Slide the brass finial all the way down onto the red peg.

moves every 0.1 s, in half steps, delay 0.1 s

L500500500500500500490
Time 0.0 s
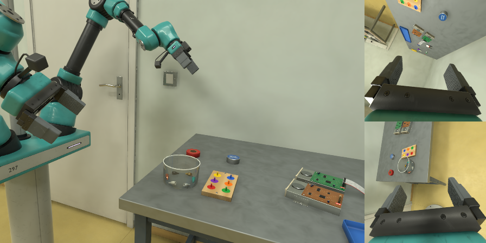C512 R441532377576562517490538408094 L509501495562567459536522591094

L500504496499496503500
L499508489497492508481
L499518479495486513500
L500526467492476520490
L500534458488468526500
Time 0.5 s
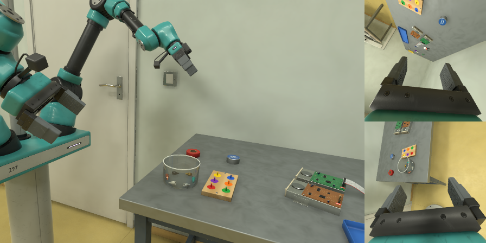C512 R441532377576562517490538408094 L509504492560571462526527593071

L498538454485462529491
L497540453486458531500
L498538454485458529491
L497538453484458527500
L498538454486456527491
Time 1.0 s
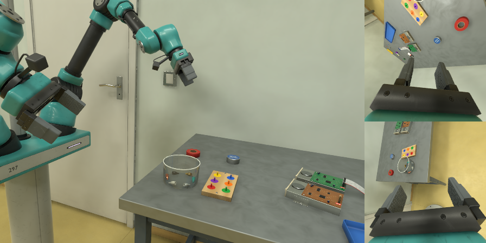C512 R441532377576562517490538408094 L509514480551582472482541589048

L498540454489454528500
L499540456490454525492
L498540454492454524500
L496540455492452524491
L497538457492452521500
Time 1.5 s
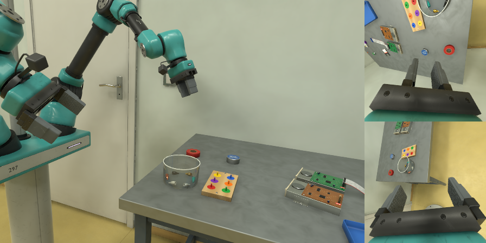C512 R441532377576562517490538408094 L508525467539591484436540566027

L498540459492452521492
L498540459493452519500
L497540457495452518493
L496540460496452520500
L496542460496450520494
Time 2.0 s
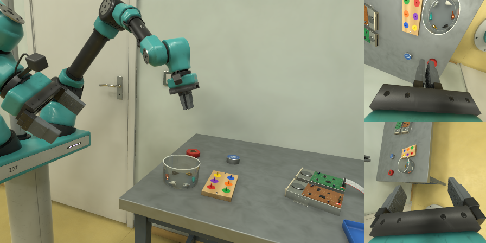C512 R441532377576562517490538408094 L507536455527596493408528527006

L498542459497450517500
L497542461499450516500
L498542463501450515500
L498544463501450515500
L496546464501450515500
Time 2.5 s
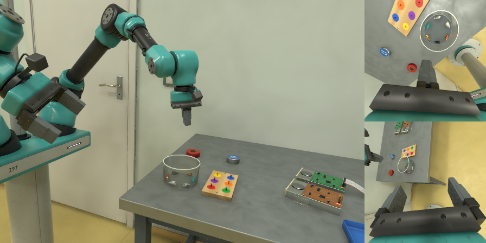C512 R441532377576562517490538408094 L507548445512599501403512480000

L497548466502450514500
L497552466504454513500
L498558468504458513500
L499556474503470512500
L499554479503480507500
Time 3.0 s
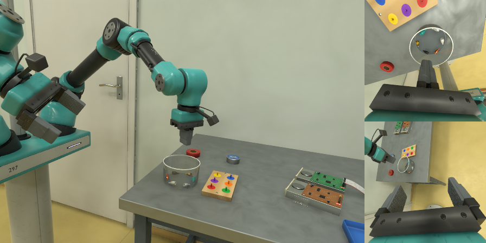C512 R441532377576562517490538408094 L506562436497600506420501440000

L498540486504490505500
L499528494
L501512497
L500504500
hold
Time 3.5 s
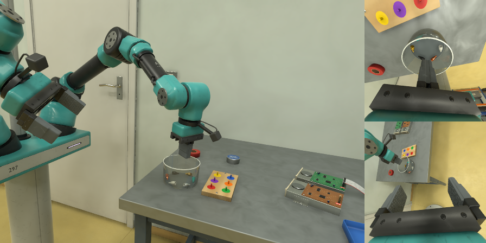C512 R441532377576562517490538408094 L506570433493599508424500435000

hold
hold
L504504505500496496500
L508510512502492490500
L512516521506486484500
L514522524506482480500
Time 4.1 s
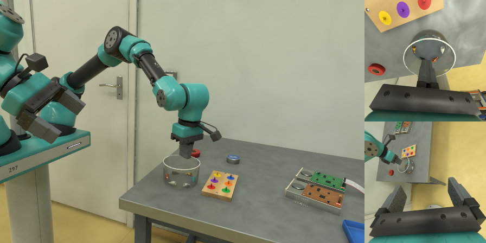C512 R441532377576562517490538408094 L506571434497600509426503433000

L514530524506484480500
L512536521505488482500
L510546515
L507552510500498496500
L504546505
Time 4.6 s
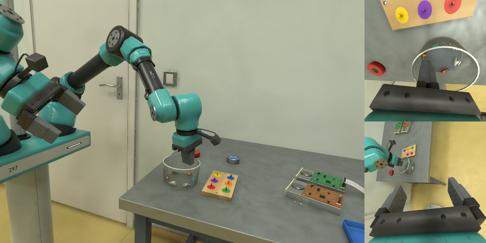C512 R441532377576562517490538408094 L510580440511599513436517425000

L503532501
L501520502
L501516502
L500512500
L500510500
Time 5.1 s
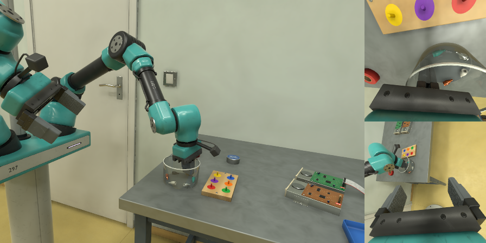C512 R441532377576562517490538408094 L511588441512598513436518425000

hold
hold
L498506501
L496504497
L493504495
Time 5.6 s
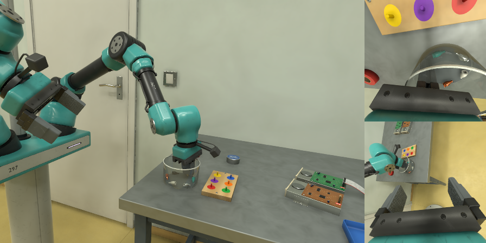C512 R441532377576562517490538408094 L511589441512598513436518425000

L491504491
L490504489
L491504491
L493496495
L497488499
